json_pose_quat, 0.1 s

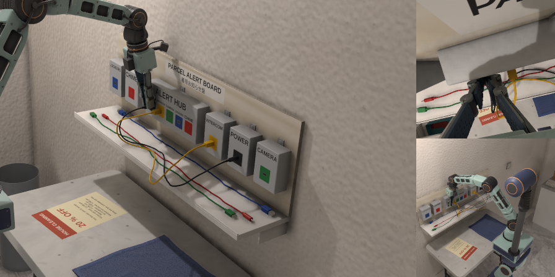R 636 127 129, 22 0 -97, -2 -100 -1, 10. Base. Camera -378 -1409 835, 58 70 -41, 79 -61 7
{"arm": {"position": [0.636, 0.127, 0.129], "rotation": [0.001, -0.994, 0.012, -0.113], "gripper": 0.010}, "base": [0.000, 0.000, 0.000]}

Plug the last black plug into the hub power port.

{"arm": {"position": [0.635, 0.128, 0.129], "rotation": [0.002, -0.993, 0.012, -0.113], "gripper": 0.000}}
